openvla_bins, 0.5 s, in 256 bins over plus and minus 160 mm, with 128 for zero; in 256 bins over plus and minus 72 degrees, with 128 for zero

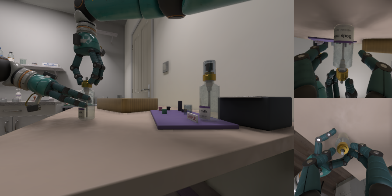R -201 -59 398, -1 100 1, 95 1 -30, 37, tips 0 -27 145, 12 26 147, -12 27 146. L -205 8 398, 87 37 32, -35 0 94, 80, tips 0 49 145, 12 -48 147, -12 -48 147. Base. Head -25 0. Camera 922, 0 -100 0

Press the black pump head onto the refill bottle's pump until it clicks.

131 106 130 128 82 127 75 128 128 128 128 128 128 128 128 128 128 128 128 128 128 128 160 128 128 128 128 128 128 128 128 128 128 128 128 128 128
